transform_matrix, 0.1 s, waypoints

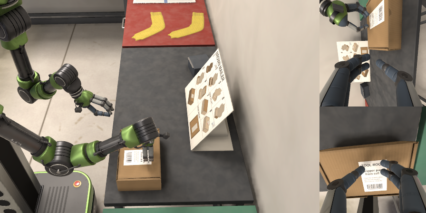R 608 -131 110, 0 0 -100, -2 -100 0, 35, tips 0 -27 146, 12 26 147, -12 25 147. L 439 44 176, 83 -24 -50, -48 14 -87, 13, tips 0 16 146, 12 -14 147, -12 -14 146. Base. Camera 633 -901 1151, 2 70 -71, 100 -4 -1
right matrix: 1.000 -0.017 0.002 0.608 -0.017 -1.000 0.003 -0.131 0.002 -0.003 -1.000 0.110; gripper: 0.035; thumb: 0.000 -0.027 0.146; index: 0.012 0.026 0.147; middle: -0.012 0.025 0.147
left matrix: -0.278 -0.481 0.831 0.439 -0.960 0.136 -0.243 0.044 0.004 -0.866 -0.500 0.176; gripper: 0.013; thumb: 0.000 0.016 0.146; index: 0.012 -0.014 0.147; middle: -0.012 -0.014 0.146
base: 0.000 0.000 0.000

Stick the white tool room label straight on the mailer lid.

right matrix: 0.989 -0.136 0.061 0.583 -0.144 -0.979 0.148 -0.168 0.039 -0.155 -0.987 0.162; gripper: 0.060; thumb: 0.000 -0.040 0.146; index: 0.012 0.039 0.147; middle: -0.012 0.038 0.147
left matrix: -0.273 -0.480 0.834 0.438 -0.962 0.135 -0.237 0.044 0.001 -0.867 -0.499 0.176; thumb: 0.000 0.016 0.145
